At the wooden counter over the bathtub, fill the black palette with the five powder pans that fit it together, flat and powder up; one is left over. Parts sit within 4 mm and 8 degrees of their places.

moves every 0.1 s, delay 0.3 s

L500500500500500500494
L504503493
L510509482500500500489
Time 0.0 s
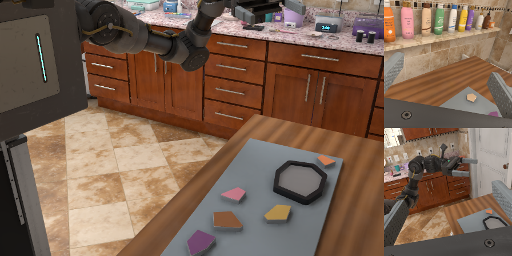C527 R463518420569507572572493431110e413541315 L546545470532507406406510469110e497591558

L519519471500500501500
L528530465499500503494
L533540467498499506500
L536547473498499508495
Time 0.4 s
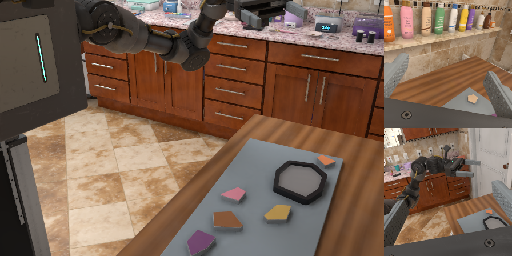C527 R463518420569507572572493431110e413541315 L550549463532507405405510469099e499590556

L536552483503498510500
L535556492510497513494
L532558500517495515500
L530559505522494516494e520469496
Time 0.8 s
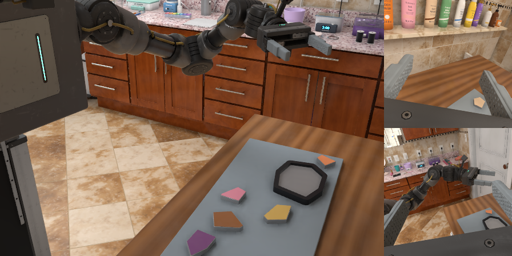C527 R463518420570507572572493431110e413541315 L564566452532511406405500468088e502593551

L526556510524493516500e522468492
L523553514525492515495e524473485
L520550517526492514500
L518548517527492512494
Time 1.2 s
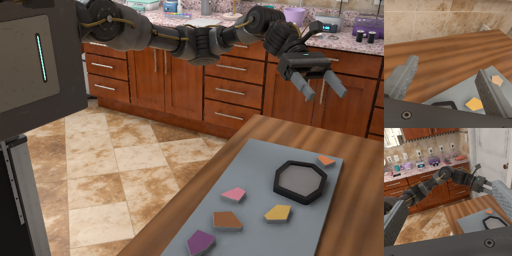C527 R463518420570507572572493431110e413541315 L577592454532546417410489459071e510582549

L516548518527491511500e525486469
L514549518526491511495e523485469
L511547517524492509500e518488472
L508543515520493507494e515490475
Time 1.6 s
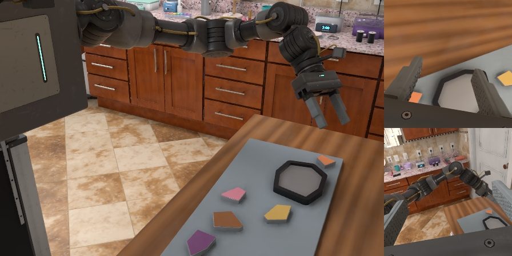C527 R463518420570507572572493431110e413541315 L584613461530577444417492445060e519576539

L505536510514495504500e509493484
L503525505507497502500e504497492
L500515502503499501500e502500496
Le500499500
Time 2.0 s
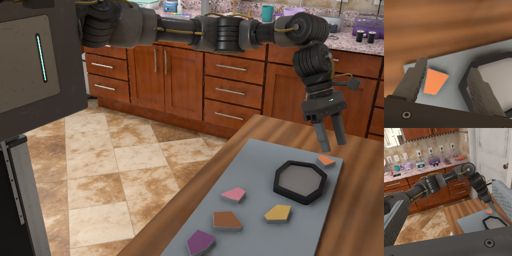C527 R463518420569507572572493431110e413541315 L588627466526590466422499437054e525571530

hold
hold
hold
L500508499
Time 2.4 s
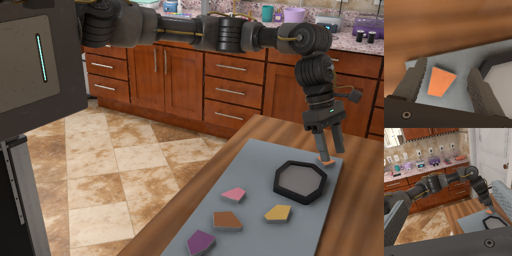C527 R463518420569507572572493431110e413541315 L588631466526591468423500436054e526571529

L500514500
L500514500
L500508500500500499500
L500504500
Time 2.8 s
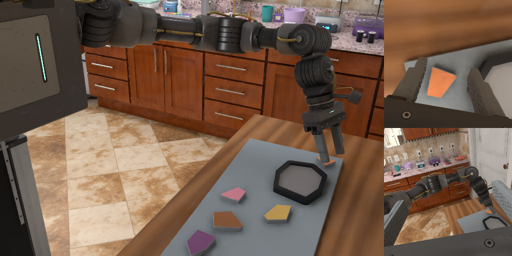C527 R463518420569507572572493431110e413541315 L588634466526591468423500436054e526572529

L500502500
hold
hold
L500500500500500500481
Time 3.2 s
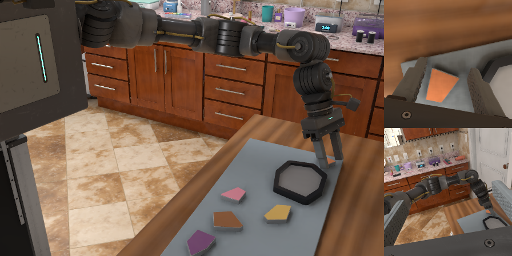C527 R463518420569507572572493431110e413541315 L588636466527591468423500436054e525573529

hold
L499499500
hold
hold
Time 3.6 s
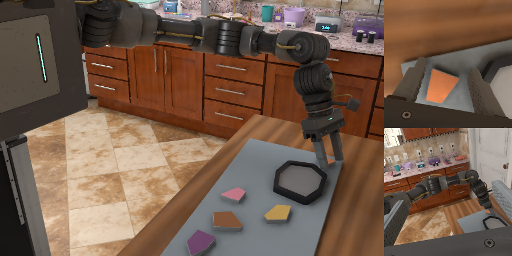C527 R463518420569507572572493431110e413541315 L588637466527591468423500436041e525573529

hold
L499491499500500500496
L496481496500499500500
L488470488500495500500e504485499
L478467478500489500500e505480498
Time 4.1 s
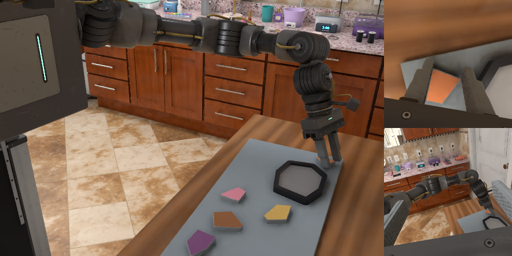C527 R463518420569507572572493431110e413541315 L588636466527591468423500436038e525573529

L470472469500481500500e508477491
L464483464500475501500e511481480
L462495463500472501500e514485467
L463504463500471501500e516483455
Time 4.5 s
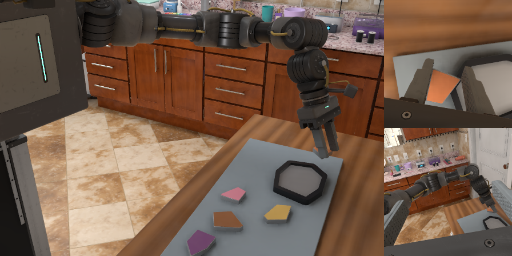C527 R463518420569507572572493431110e413541315 L578623457533591474437500423038e527566528

L468511469500474500500e514483454
L475513476500480500500e510484458
L484514485500488500500e506490473
L492512493500494500500e503496486
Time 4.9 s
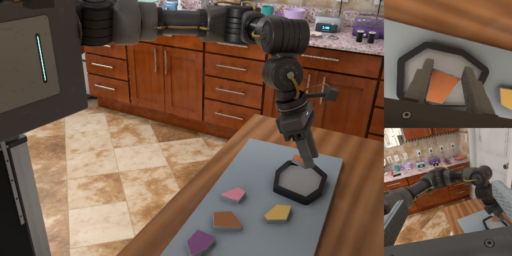C527 R463518420569507572572493431110e413541315 L566624444539591486466500406038e533559513

L497508498
hold
hold
hold
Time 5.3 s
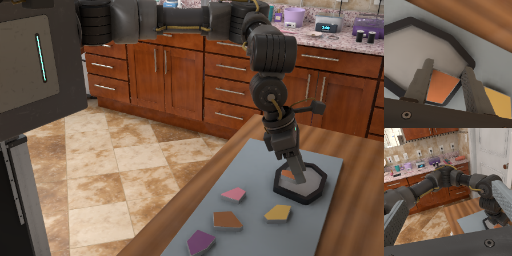C527 R463518420569507572572493431110e413541315 L561629440541591490477500403038e534557505

hold
hold
L500503500
L500505500e500498499
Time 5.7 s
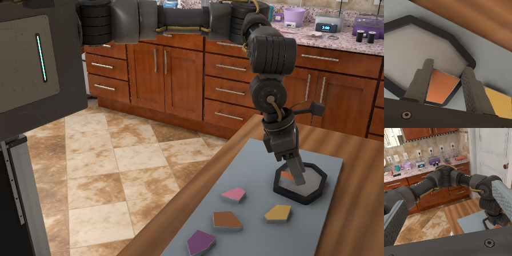C527 R463518420569507572572493431110e413541315 L561629440541591490477500403038e534557505

L499506500e500498499
L499506499e501495500
L499507500500501501500e500497500
L500506500e500497500
L499506500e500498499
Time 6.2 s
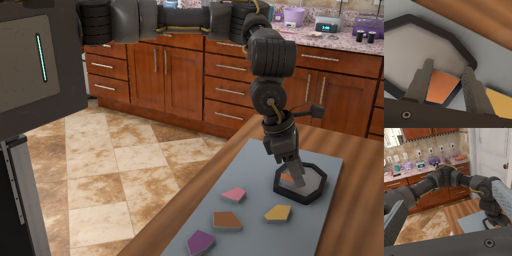C527 R463518420569507572572493431110e413541315 L561631440541591490477500403038e534556505

L498505499e501497499
hold
hold
hold
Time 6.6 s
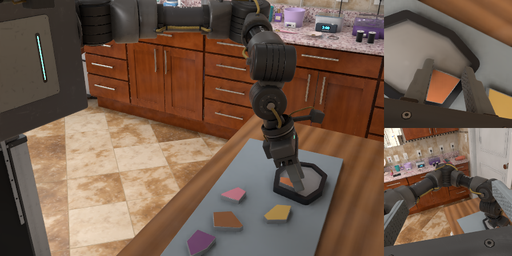C527 R463518420569507572572493431110e413541315 L561634440540591490476500403038e535555505

hold
L499500500500500500510
L499500500500500500506
hold
hold
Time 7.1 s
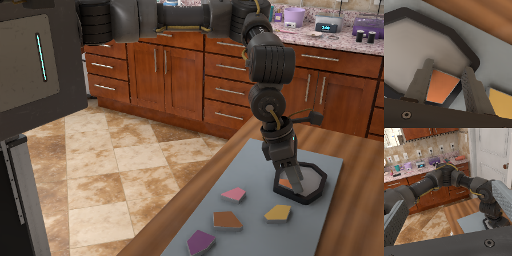C527 R463518420569507572572493431110e413541315 L561634440540591490476500403038e535555505

hold
hold
L497490494495499501500e500492505
L491482484491498502521e500486503
L480482466490491504500e502483479
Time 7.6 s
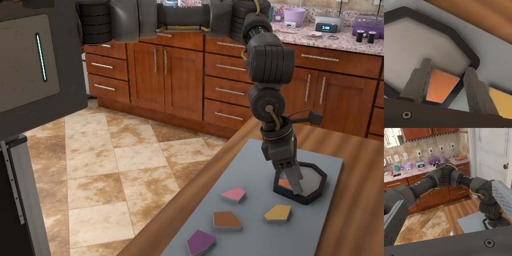C527 R463518420569507572572493431110e413541315 L561634440540591490476500403044e535555505

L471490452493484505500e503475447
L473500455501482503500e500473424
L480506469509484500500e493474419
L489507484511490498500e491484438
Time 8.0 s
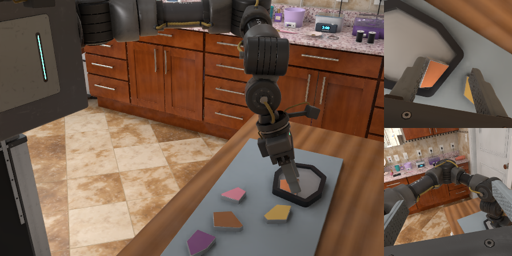C527 R463518421569507572572493431110e413541315 L554629429537591483488487402065e535548496

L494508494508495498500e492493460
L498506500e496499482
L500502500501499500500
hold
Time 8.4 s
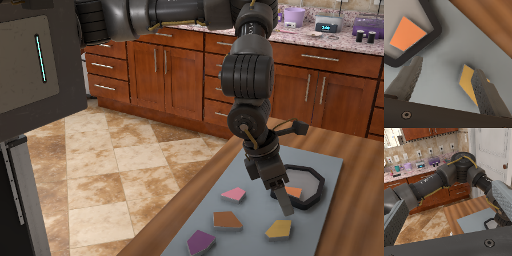C527 R463518419569507572572493431110e413541315 L548632419540592501504499400065e532541471

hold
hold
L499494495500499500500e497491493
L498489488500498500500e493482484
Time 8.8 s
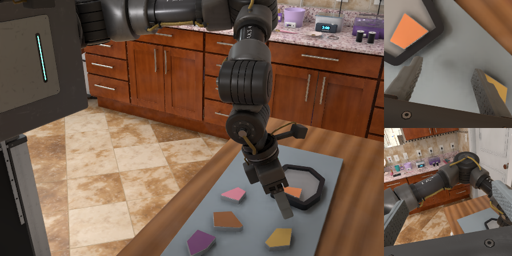C527 R463518420569507572572493431110e413541315 L548632419540592502505500400065e532540469

L496490477500496500500e487479469
L495496470500494500500e485487463
L494503466500494499500
L495509469500495499500
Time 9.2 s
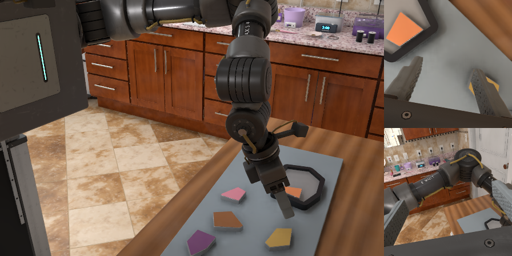C527 R463518420569507572572493431110e413541315 L547629415540592503508500400065e529535463

L496514477500497500500
L498515486
L499513493
L500510498
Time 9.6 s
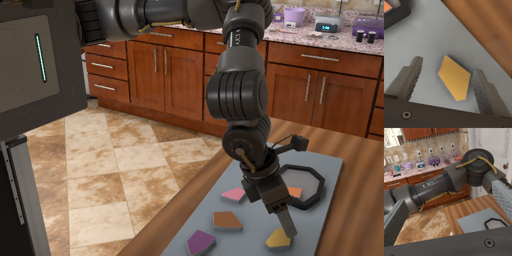C527 R463518420569507572572493431110e413541315 L545633402540592506515500401065e524537449

L500505500
L500502500
hold
L500500500500500500481
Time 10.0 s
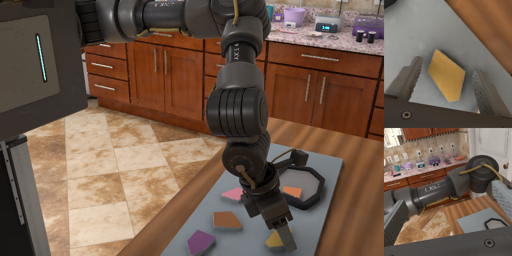C527 R463518420569507572572493431110e413541315 L545636401540591506515500401065e523540447

hold
hold
hold
hold
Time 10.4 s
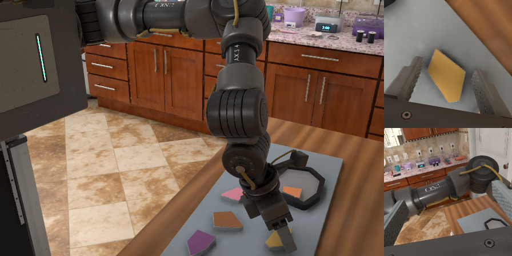C527 R463518420569507572572493431110e413541315 L545637401540591506515500401051e523541447

hold
L499500500500500500496
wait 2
L500500500
hold
L500498501
L501491503
L503481508500501500500
L510472522500507500500
L517469538500516500500
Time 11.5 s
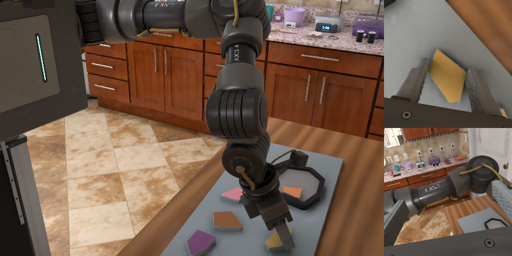C527 R463518420569507572572493431110e413541315 L545636401540591506515500401049e524540447

L522474550500526500500e520475576
L523484553500534500500e518487590
L523492555500539500500e514505603
L524497555500541500500
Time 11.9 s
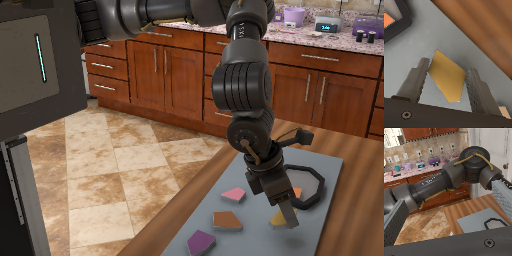C527 R463518420569507572572493431110e413541315 L551624414541591498494500400049e530530467

L523503555500542500500
L522506554499542500500e487527592
L518510547499536500500e485526570
L514512538500528500500e487520546
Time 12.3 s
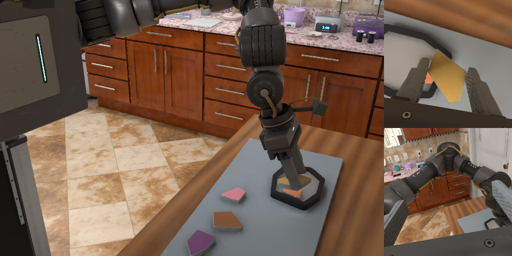C527 R463518420569507572572493431110e413541315 L560623436533591477442500418049e532534508

L509513524500517499500e492512524
L506512513500508500500
L502507505501503500500
hold
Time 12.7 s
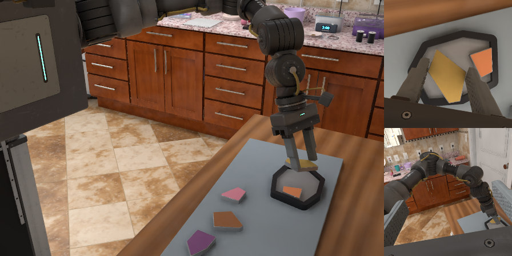C527 R463518420569507572572493431110e413541315 L566627451522591465416500446049e527543529

hold
L500500499
hold
L500501499
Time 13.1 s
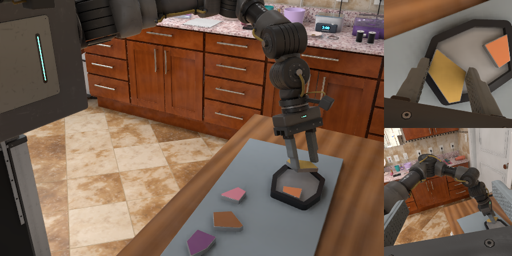C527 R463518420569507572572493431110e413541315 L567629454520591465413500450049e527543530

L500504500
L500506500
L500506500
L500506500
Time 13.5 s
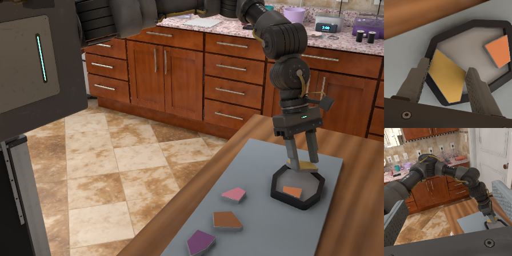C527 R463518420569507572572493431110e413541315 L567630453520591465413500450049e527544529

L499507500
L500506501
L500505502
L500504503500499500500
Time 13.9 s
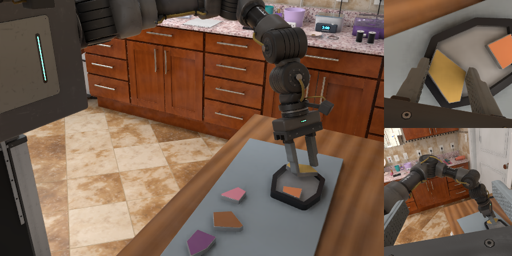C527 R463518420569507572572493431110e413541315 L567633453520591465413500450049e528545529

hold
hold
hold
L500500500500500500510
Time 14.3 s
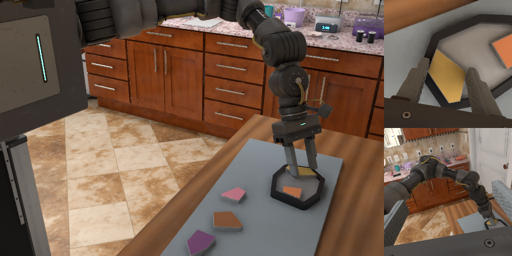C527 R463518420569507572572493431110e413541315 L567635454521591465414500449049e528546529

L500500500500500500506
hold
hold
hold
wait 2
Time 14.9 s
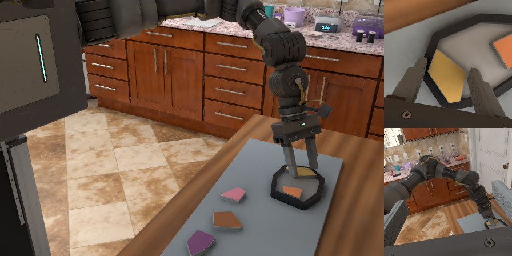C527 R463518420569507572572493431110e413541315 L567635454521591465414500449055e528546529

hold
L499490490500498501500
L498482479502494504500
L497483468509480513500
L496491463515466520460
L495498465517462520460
L495502473516467516460
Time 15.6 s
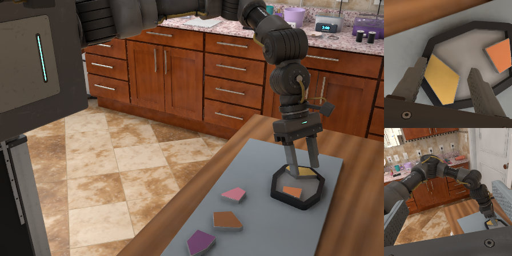C527 R463518421569507572572493431110e413541315 L567630449519593468417497444055e531542519

L496505483512477510464
L498506490508486505500
L499505495
hold
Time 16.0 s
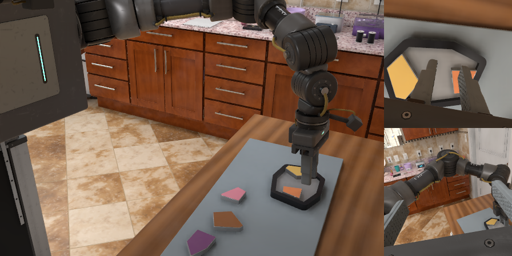C527 R463518419570507572572493431110e413541315 L565630435502600496456497410007e535540488

L499500499500500500500
L499500500
hold
hold
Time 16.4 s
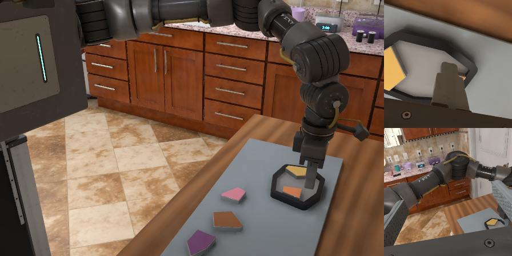C527 R463518420569507572572493431110e413541315 L565631434500600500462500408000e534541483

hold
L500504500
L500508501
L500511501
L500509501e500501498
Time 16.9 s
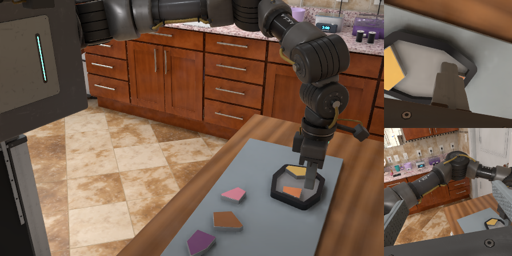C527 R463518420569507572572493431110e413541315 L564632434500600500462500408000e534541483

L496506502e500498502
L492501504e500497508
L489500507e501501512
L490499508
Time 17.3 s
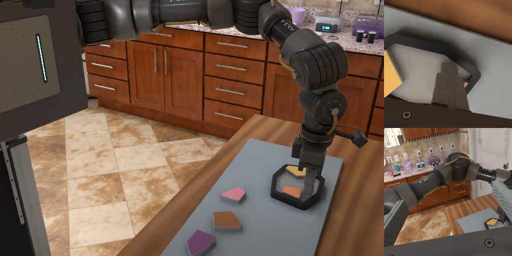C527 R463518420569507572572493431110e413541315 L564636435500600500462500408000e534542483

L493500505
L497500502
L501497500
L502494499
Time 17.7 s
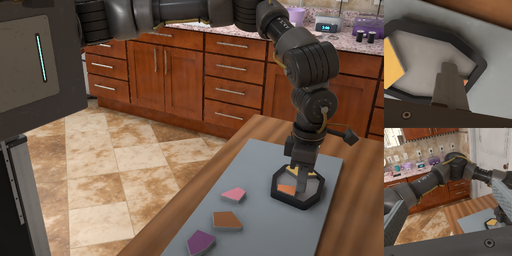C527 R463518420569507572572493431110e413541315 L560635437500600500461500408000e535542487

L502494499
hold
hold
hold
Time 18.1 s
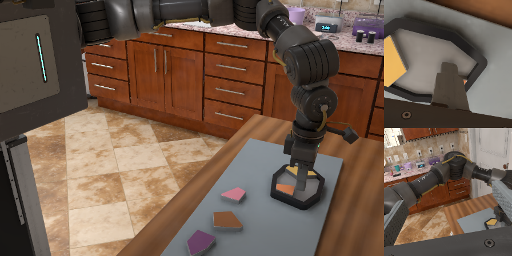C527 R463518420569507572572493431110e413541315 L561634437500600500462500408000e535541487

L496492499499500497500
L492485499497500493540
L484482499493501486540
L473484498490502481540
L458488497491503484540
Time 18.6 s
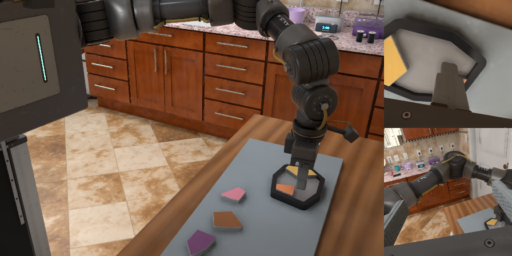C527 R463518420569507572572493431110e413541315 L560632437503600499462500408000e535539491

L447494498496504492533e498492505
L441502499503505503500
L443509499507505511500
L455513501509504516500
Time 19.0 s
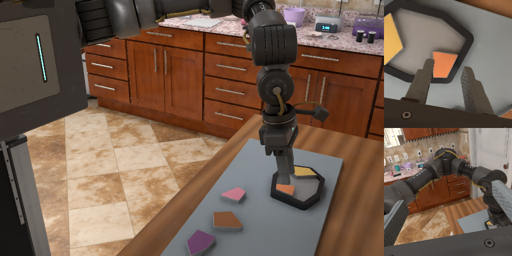C527 R463518420569507572572493431110e413541315 L547626436524596487459498409051e534537501

L469514503509502516500
L483513502507501513500
L490511501504500508500
L495507500502500504500
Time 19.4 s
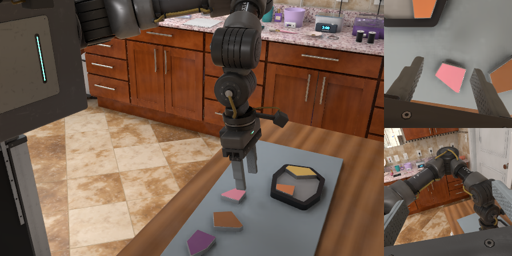C527 R463518420569507572572493431110e413541315 L526630436507600496453500412062e534537493

hold
hold
hold
hold
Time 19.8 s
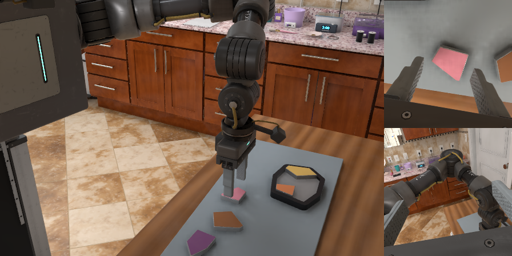C527 R463518420569507572572493431110e413541315 L524633437500600500453500412062e534539491

L500506500
L500511500500501500500
L500512501
L501507500
L500504500
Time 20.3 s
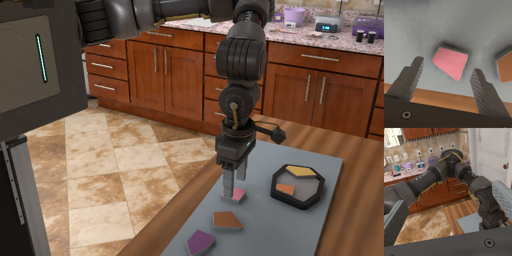C527 R463518420569507572572493431110e413541315 L523635437500600500453500412062e535540490

hold
hold
L500500500500500500481
hold
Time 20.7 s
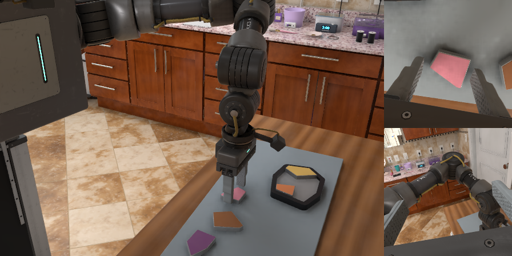C527 R463518420569507572572493431110e413541315 L524638437500600500453500412062e535542490

hold
hold
hold
L500500500500500500496
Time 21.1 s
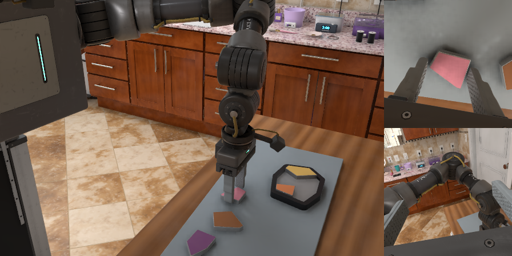C527 R463518420569507572572493431110e413541315 L524638437500600500453500412047e535542490

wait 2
L501490500
L505480500500497500500
L514472499500481500500
L523471498500464500500e497482505
L525478497500453500500e497481502
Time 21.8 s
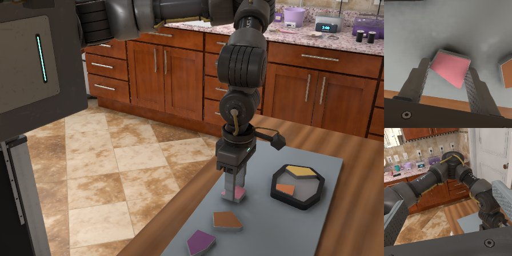C527 R463518420569507572572493431110e413541315 L524634437500600500454500411047e535540491

L524486497500448500500e497485499
L522492498500446500500e499496499
L521494498500446500500e500501499
L520497499501446500500e500498496
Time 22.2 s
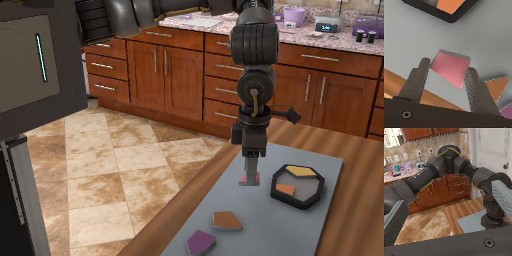C527 R463518420569507572572493431110e413541315 L535625436500600500521500402047e533533492

L519498499501447500500e499495494
L519499498500446499500e500499496
L518500498500447499500e501505497
L519501498500446500500e502509497
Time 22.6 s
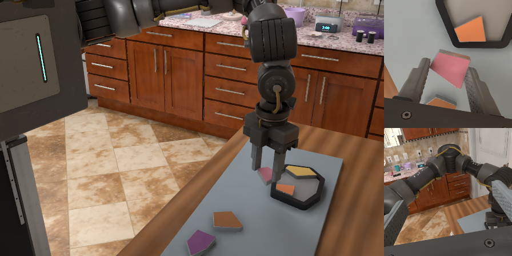C527 R463518420569507572572493431110e413541315 L542623435500600500577500436047e533532491

L519502499500446500500e500502494
L519503499500446500500e500501493
L518503498500445499500e500503493
L518504498500445500500
